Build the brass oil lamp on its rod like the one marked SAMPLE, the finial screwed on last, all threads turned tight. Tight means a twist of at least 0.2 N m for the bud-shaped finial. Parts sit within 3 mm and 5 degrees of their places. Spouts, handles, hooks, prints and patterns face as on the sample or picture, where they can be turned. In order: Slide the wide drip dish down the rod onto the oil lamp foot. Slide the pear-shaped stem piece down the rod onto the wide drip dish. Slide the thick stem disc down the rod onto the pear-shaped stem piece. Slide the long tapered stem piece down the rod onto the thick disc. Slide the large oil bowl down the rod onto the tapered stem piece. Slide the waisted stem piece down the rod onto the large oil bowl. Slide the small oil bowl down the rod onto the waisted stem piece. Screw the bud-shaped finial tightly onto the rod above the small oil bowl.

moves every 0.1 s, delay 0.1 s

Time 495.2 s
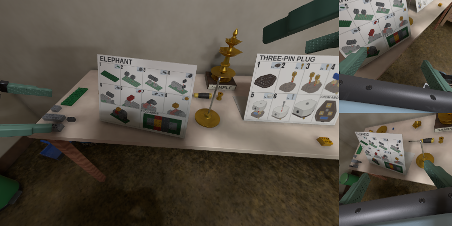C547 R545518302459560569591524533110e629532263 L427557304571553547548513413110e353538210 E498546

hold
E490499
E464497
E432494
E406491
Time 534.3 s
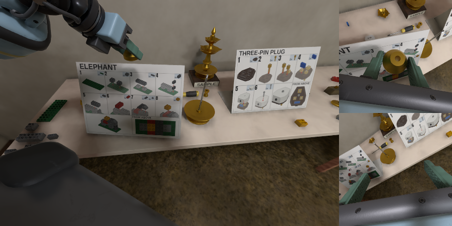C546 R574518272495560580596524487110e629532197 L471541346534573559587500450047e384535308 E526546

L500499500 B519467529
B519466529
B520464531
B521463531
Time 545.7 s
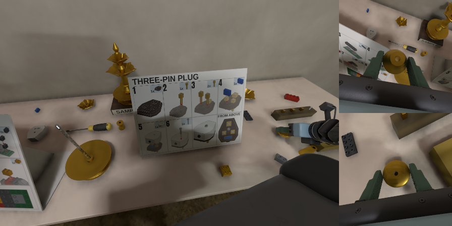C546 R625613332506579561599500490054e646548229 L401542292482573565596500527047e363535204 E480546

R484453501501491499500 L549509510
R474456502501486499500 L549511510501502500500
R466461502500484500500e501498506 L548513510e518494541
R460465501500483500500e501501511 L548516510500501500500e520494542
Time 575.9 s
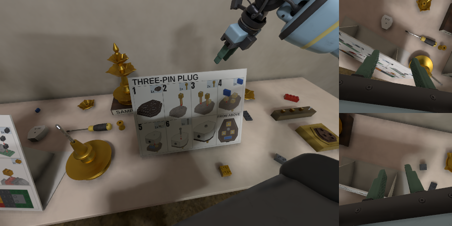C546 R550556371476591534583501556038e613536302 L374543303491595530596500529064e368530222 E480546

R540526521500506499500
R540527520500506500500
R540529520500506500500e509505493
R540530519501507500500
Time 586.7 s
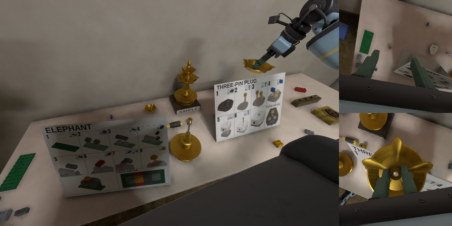C546 R593567382470592526565500576023e621550299 L370547316491595530596500529064e369538235 E480546

B505533495
B505531495
B505529495
B505527495
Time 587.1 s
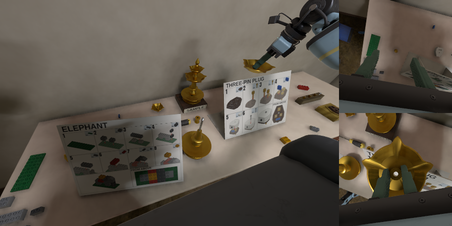C546 R593567382470592526565500576023e622550299 L370547316491595530596500529064e369538236 E480546

B504526496
B504524496
B504522496
B503520496
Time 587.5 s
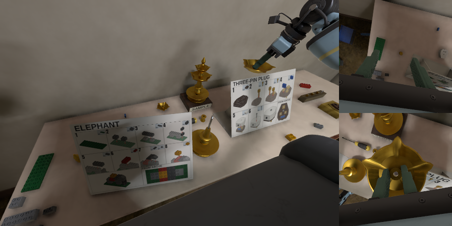C546 R593567382470592526565500576023e621550299 L370547316491595530596500529064e369538236 E480546

B503518497
B503517498
B502515498
B502512498
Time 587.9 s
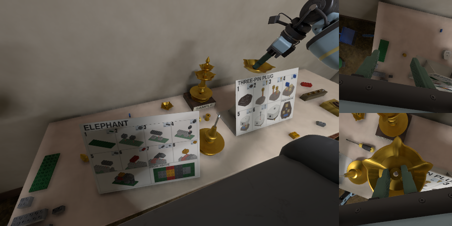C546 R593567382470591526565500576023e621550299 L370547316491595530596500529064e368538236 E480546

B502509498
B501507498
B501505499
B500503500
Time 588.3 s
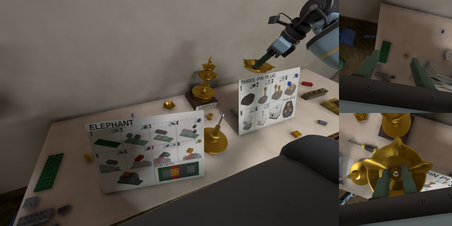C546 R593567382470592526565500576023e621550299 L370547316491595530596500529064e369538235 E480546

hold
hold
hold
hold
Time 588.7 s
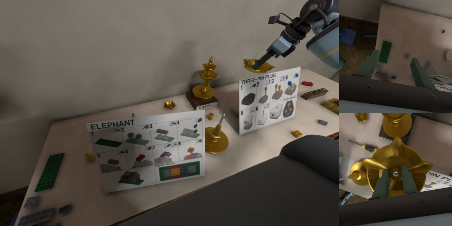C546 R593567382470592526565500576023e621550299 L370547316491595530596500529064e369538236 E480546

hold
hold
hold
hold
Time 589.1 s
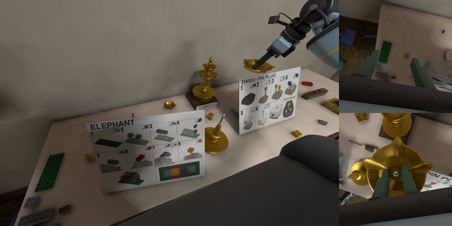C546 R593567382470592526565500576023e621550299 L370547316491595530596500529064e369538236 E480546

E505500
E524504
E549508
E566511
E561510
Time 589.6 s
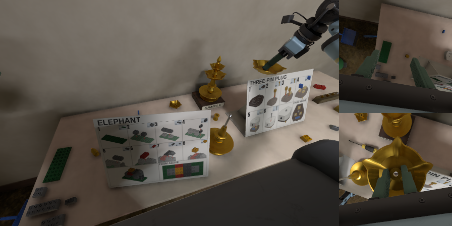C547 R606567374472592529571500570023e627550288 L378547326493595531598500521064e370537247 E485547

hold
hold
hold
hold
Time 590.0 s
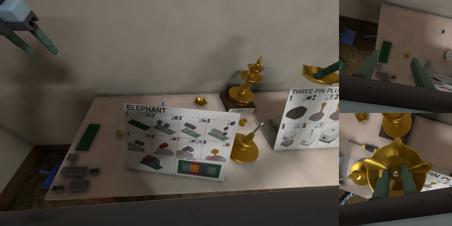C549 R633566349478592534584500555023e636549262 L400546349499595531600500501064e376537272 E496549

hold
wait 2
R492501495500497500500
R482504490500494500500
R472508485500491500500
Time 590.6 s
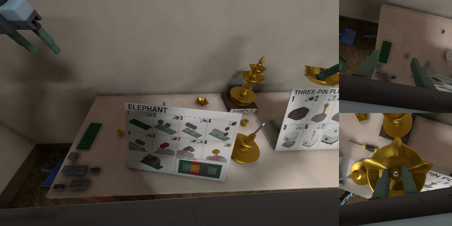C549 R633567347478592534583500555023e637549259 L401546350500595531600500500064e377537274 E497549

R464512480500488501500
R462517479500486501500
R463521479499485501500
R467527483499485501500
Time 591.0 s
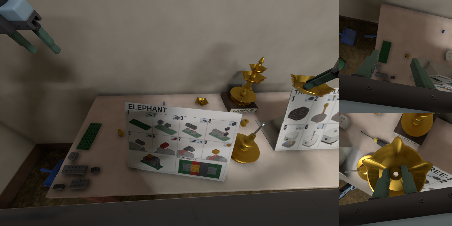C549 R619572340473591530573499568023e640551252 L401546350500595531600500500064e377537274 E497549

R474531487500486500500
R482528492500489500500
R489519495500493501500
R495509498
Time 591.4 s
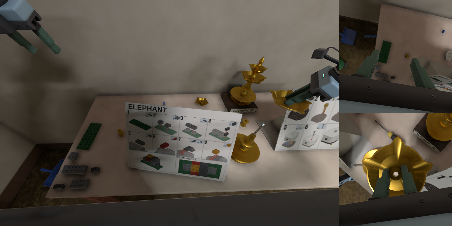C549 R607585334467591524558500582023e641553248 L401546350500595531600500500064e377537274 E497549

R499502499500499500500
hold
hold
R492499494
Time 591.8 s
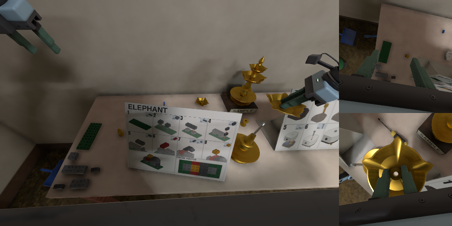C549 R606587334466591523555500583023e642553248 L401546350500595531600500500064e377537274 E497549

R482499487
R471499479
R463500473
R462500472
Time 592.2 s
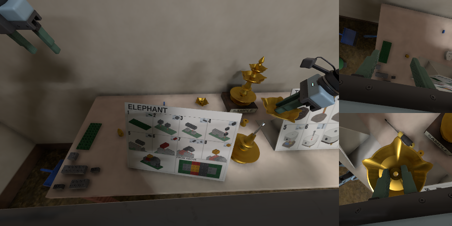C549 R596587327466591523556499583023e642552245 L401546350500595531600500500064e377537274 E497549

R466501474
R478503482
R489505491
R496506497
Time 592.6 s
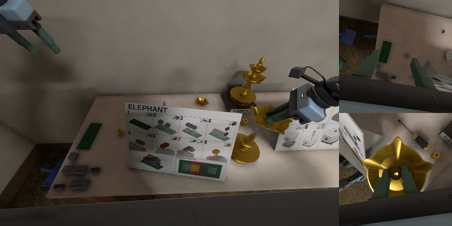C549 R584589318467591523556499583023e644550241 L401546350500595531600500500064e377537274 E497549

R499506500
R500505500
R500504500
R500503499
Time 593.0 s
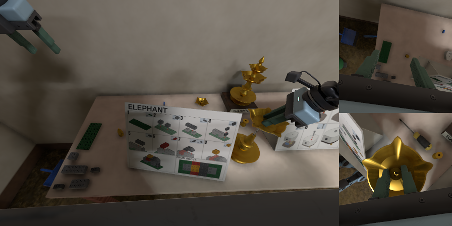C549 R583592318467591523556499583023e644550241 L401546350500595531600500500064e377537274 E497549

hold
hold
R500508499
R500517499
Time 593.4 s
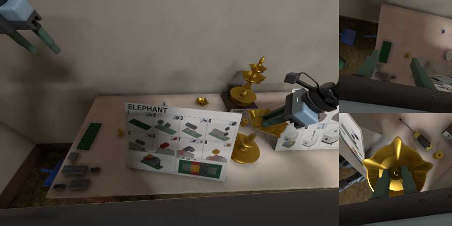C549 R583592318466591523556499583023e644550241 L401546350500595531600500500064e377537274 E497549

R500524499
R500528499
R500526499
R500522498
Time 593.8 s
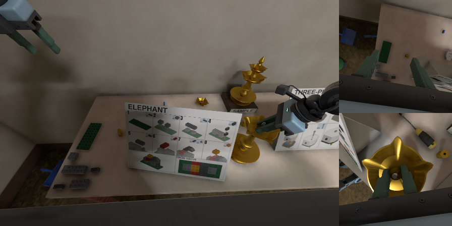C549 R583604318467591523556499583023e644552240 L401546350500595531600500500064e377537274 E497549

R500517498
R500512498
R500507498
hold
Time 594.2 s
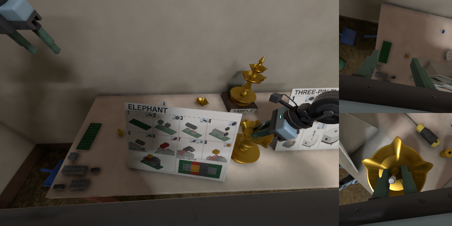C549 R583610318467591523556499583023e643553240 L401546350500595531600500500064e377537274 E497549

hold
R500499499500500500500
hold
hold
hold
R500499500
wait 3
R500499500500500500515
R500500500
hold
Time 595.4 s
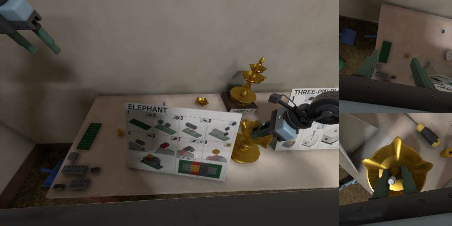C549 R583611318467591523556499583027e643553241 L401546350500595531600500500064e377537274 E497549

hold
hold
hold
R506493495 L504510499499503500500e497501497
R513485491499500500500 L509521497499505500496e493504493
